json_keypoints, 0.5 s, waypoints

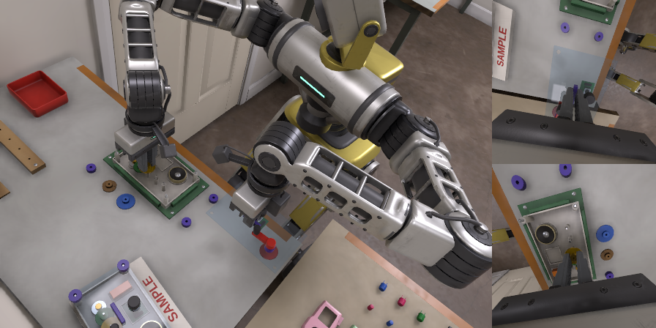R 456 -115 57, 0 0 -100, 99 15 0, 12. L 389 134 114, 0 0 -100, -99 -15 0, 6. Base. Camera 719 316 737, -51 -36 -78, -74 65 18
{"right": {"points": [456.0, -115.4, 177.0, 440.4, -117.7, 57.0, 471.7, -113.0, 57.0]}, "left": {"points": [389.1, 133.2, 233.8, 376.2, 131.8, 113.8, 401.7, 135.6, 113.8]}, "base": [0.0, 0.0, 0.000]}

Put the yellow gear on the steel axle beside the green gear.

{"right": {"points": [455.5, -113.9, 165.0, 445.4, -115.4, 45.0, 465.6, -112.4, 45.0]}, "left": {"points": [389.0, 133.2, 234.1, 379.0, 132.2, 114.1, 398.8, 135.1, 114.1]}, "base": [-0.1, -0.1, 0.000]}
